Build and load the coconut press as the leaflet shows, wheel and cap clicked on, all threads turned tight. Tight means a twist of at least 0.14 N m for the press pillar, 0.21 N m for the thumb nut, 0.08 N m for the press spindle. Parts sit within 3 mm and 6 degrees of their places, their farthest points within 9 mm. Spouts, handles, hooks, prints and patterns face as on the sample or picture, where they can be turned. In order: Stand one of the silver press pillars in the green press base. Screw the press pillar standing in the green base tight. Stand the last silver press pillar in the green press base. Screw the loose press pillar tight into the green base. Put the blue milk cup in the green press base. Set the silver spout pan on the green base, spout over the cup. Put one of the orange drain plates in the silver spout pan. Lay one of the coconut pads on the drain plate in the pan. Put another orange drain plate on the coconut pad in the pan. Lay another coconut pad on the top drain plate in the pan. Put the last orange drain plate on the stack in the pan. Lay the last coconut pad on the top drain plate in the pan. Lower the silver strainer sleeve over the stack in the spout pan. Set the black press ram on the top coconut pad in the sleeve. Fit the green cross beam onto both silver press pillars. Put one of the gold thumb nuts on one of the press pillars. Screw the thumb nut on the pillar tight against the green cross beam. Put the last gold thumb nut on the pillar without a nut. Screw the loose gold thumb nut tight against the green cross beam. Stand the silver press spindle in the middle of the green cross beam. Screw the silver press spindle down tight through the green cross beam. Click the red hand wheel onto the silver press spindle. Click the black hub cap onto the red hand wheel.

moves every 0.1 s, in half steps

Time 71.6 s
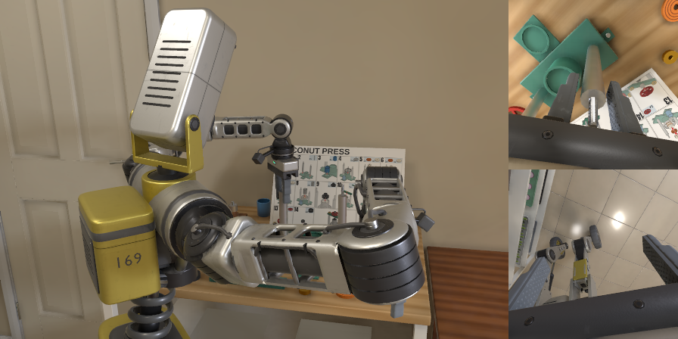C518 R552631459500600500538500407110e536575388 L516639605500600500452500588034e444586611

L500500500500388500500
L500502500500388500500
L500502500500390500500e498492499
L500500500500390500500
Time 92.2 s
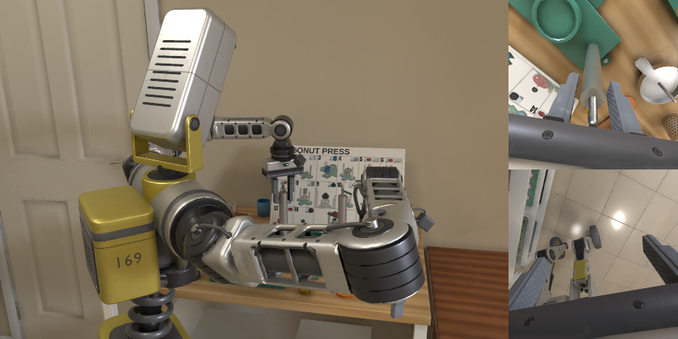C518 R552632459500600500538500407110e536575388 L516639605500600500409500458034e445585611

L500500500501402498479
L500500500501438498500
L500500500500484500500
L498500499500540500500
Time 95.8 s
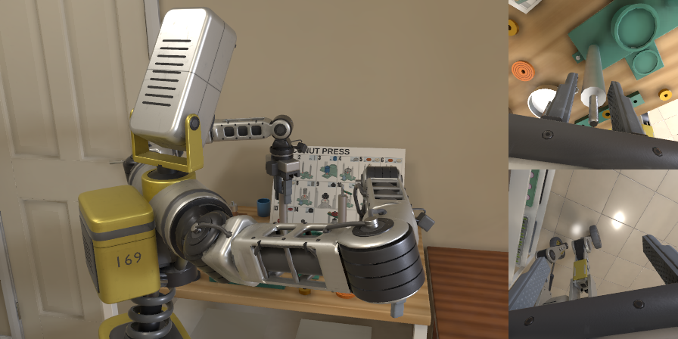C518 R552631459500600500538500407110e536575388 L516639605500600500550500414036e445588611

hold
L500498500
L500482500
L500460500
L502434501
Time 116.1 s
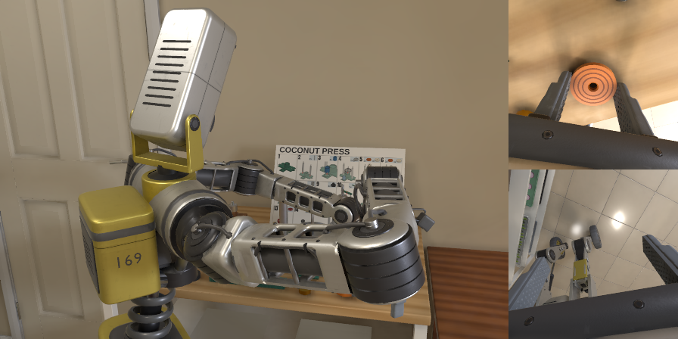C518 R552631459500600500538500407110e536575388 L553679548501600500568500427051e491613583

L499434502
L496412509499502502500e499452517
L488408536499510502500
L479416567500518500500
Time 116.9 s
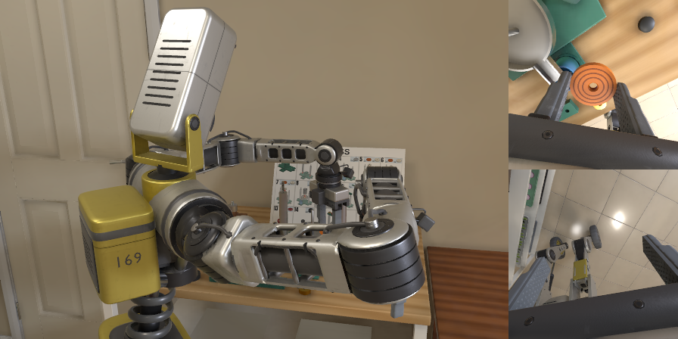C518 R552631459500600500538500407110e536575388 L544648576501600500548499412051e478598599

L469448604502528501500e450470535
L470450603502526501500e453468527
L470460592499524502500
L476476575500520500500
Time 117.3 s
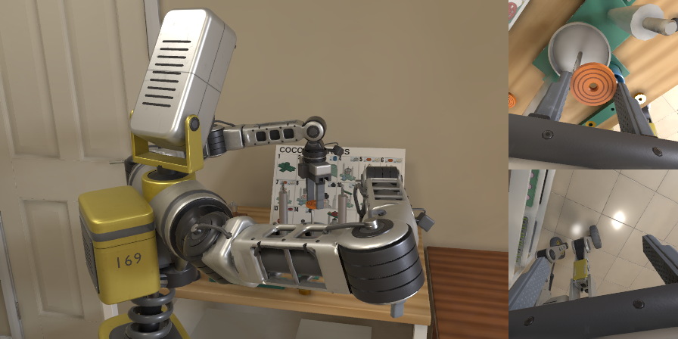C518 R552631459500600500538500407110e536575388 L538638596501600499531499405051e467592605

L487502545502512501500
L498522514
L502522501
hold
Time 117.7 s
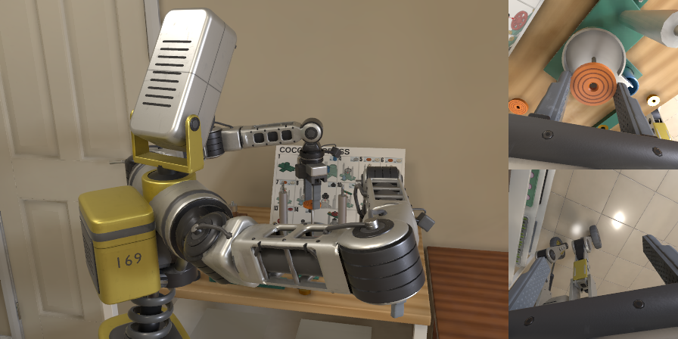C518 R552631459500600500538500407110e536575388 L537641600500600500527500404051e465593606

hold
hold
L501506498498500499500
L503512499
L503516499
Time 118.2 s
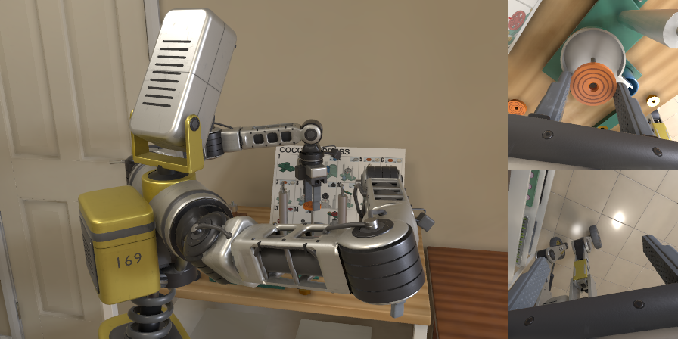C518 R552631459500600500538500407110e536575388 L537642600501600499528499404051e465594606

L501520498
L500528500
L500538500
L500548500501500498500
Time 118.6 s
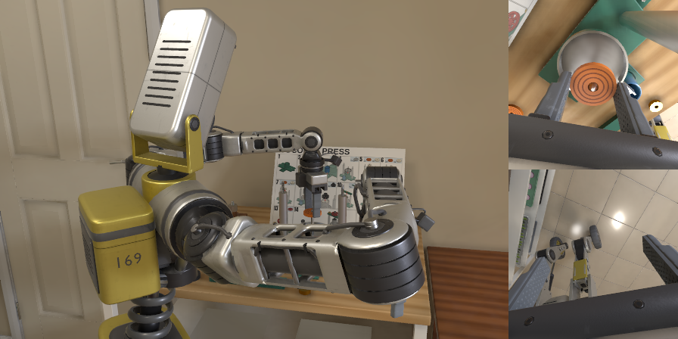C518 R552631459500600500538500407110e536575388 L537648600501600499528499404051e465597606

L500554500
L500554500
L500550500
L500538500
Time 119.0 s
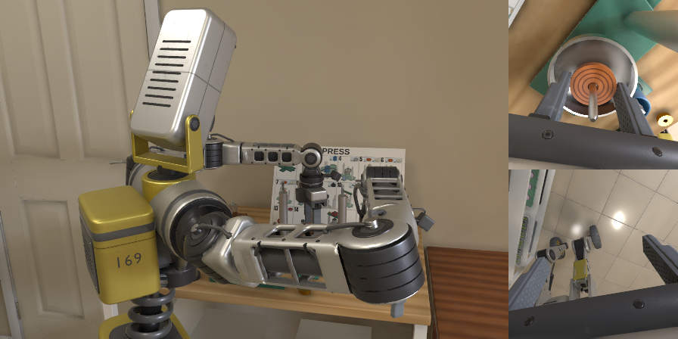C518 R552631459500600500538500407110e536575388 L537660600501600500528499404051e465602606

L500524500
L500512500
hold
hold
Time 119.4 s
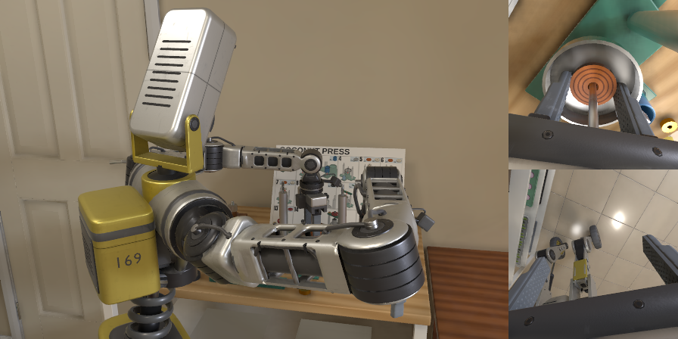C518 R552631459500600500538500407110e536575388 L537663600501600500527499404051e465603605

L500502500500500500513
hold
hold
hold
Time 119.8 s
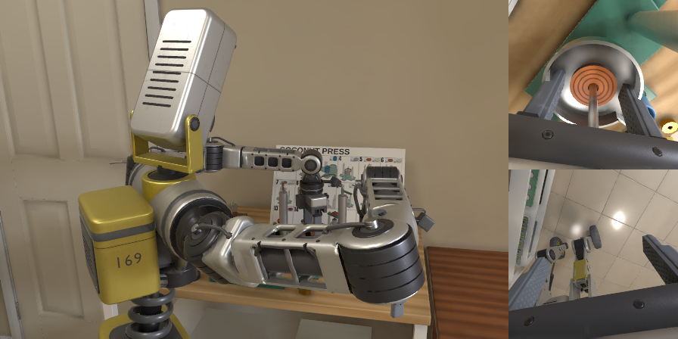C518 R552631459500600500538500407110e536575388 L537664600501600500528499404064e465603605

L500488500
L500470500e501478503
L500446500e498470504
L500424500
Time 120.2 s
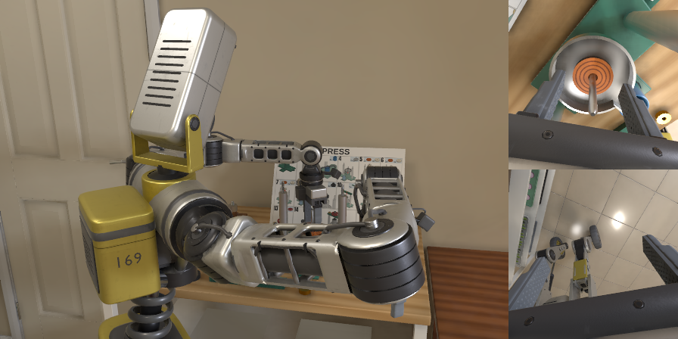C518 R552631459500600500538500407110e536575388 L537655600501600500527499404064e464599606

L499406502
L499394502
L481416518499484502495
L450462548499460502500
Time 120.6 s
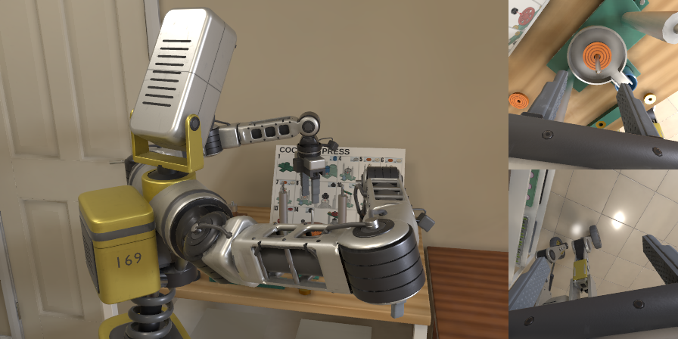C518 R552632458500600500538500407110e536575388 L534636603501600500536499407059e464592606

L428504575500442500500
L420526583500434500500e418506523
L420536583500432500500e419506519
L420536583500434500500
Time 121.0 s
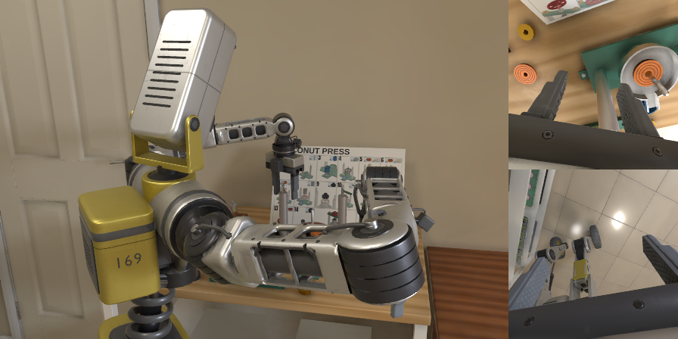C518 R552632459500600500538500407110e536575388 L517641620501600500576499435059e447593611

L417536579499434502500
L415536574500434500500
L411536568500434500500
L406536559500434500500
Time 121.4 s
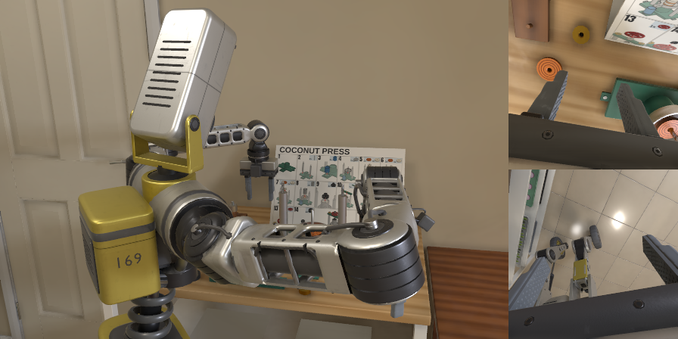C518 R552631459500600500538500407110e536575388 L497649636501600500598499480059e431596612

L403536551500432500500
L398536543500434500500
L393534536500434500500
L390534530499434502500
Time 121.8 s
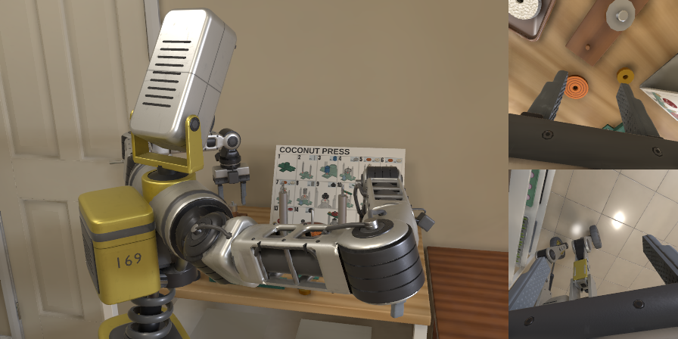C518 R552631459500600500538500407110e536575388 L474657645501600501595499531059e413596609

L389536528499434502500
L389536530500434500500
L395536526500436500500
L406538524500444500500
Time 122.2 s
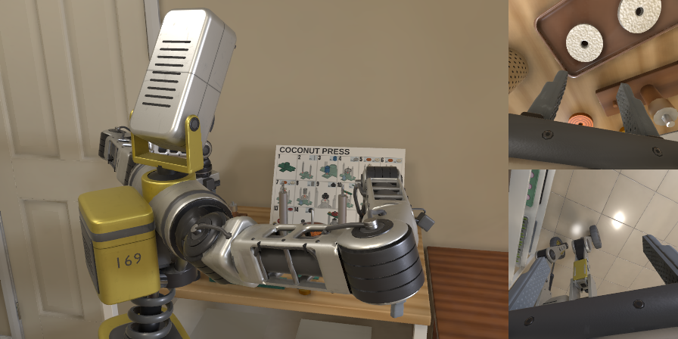C518 R552631459500600500538500407110e536575388 L451665650500600501569499572059e400593604

L434540517500462500500
L471540507500482500500
L495532502
hold
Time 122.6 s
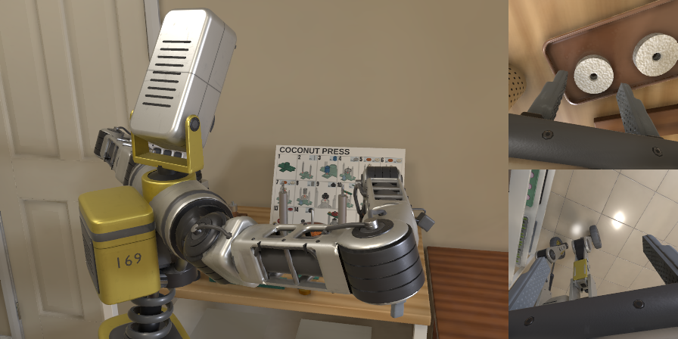C518 R552631459500600500538500407110e536575388 L444673652500600501559500580059e398592603

hold
hold
hold
L502516501
L502532501
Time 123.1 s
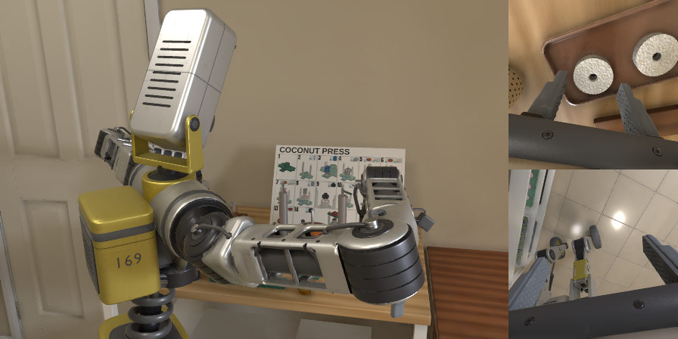C518 R552631459500600500538500407110e536575388 L445674652500600501560499580059e398593603

L502536501
L500530500
L500518500
hold
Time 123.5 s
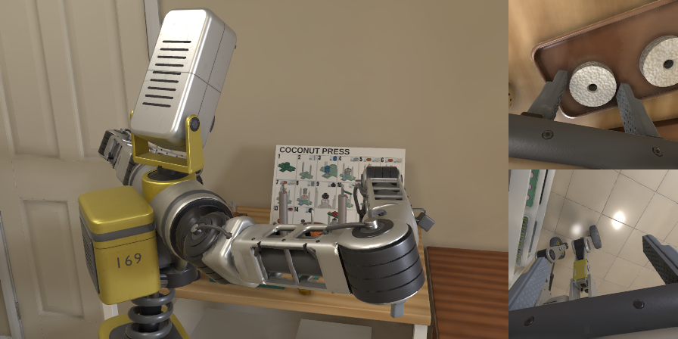C518 R552631459500600500538500407110e536575388 L445680652500600501560499580059e401594604

hold
L500500500498500499488
hold
hold
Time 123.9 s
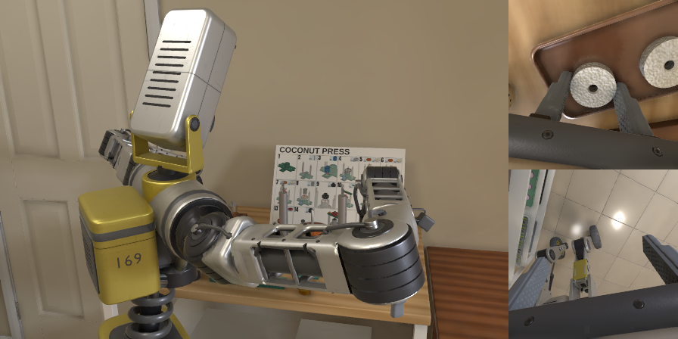C518 R552631459500600500538500407110e536575388 L445680652500600500560500580049e401594604

hold
hold
hold
L500482500
L500458500
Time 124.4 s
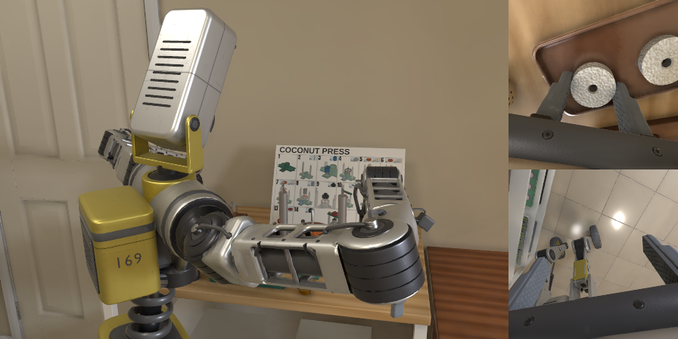C518 R552631459500600500538500407110e536575388 L445678652500600500560500580048e400594604

L498428499
L503404499e473494486
L515388496499498502500e482500492
L533388489499494502500
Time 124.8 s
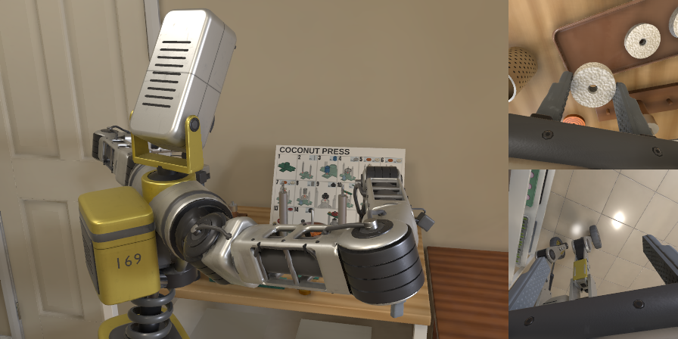C518 R552631459500600500538500407110e536575388 L447656651500600500559500581048e396592601

L567416477500486500500
L596450466500480500500
L614472460500478500500
L619484458500476500500
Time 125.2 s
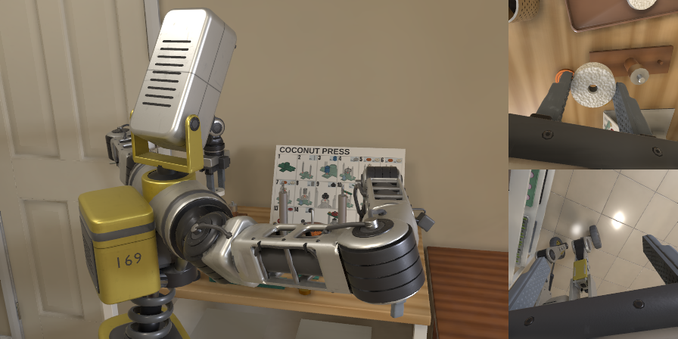C518 R552631459500600500538500407110e536575388 L468645644500600500546500589048e404593606

L621490457500476500500
L621492457500476500500
L620492457498476499500
L619490458498476499500e599500513
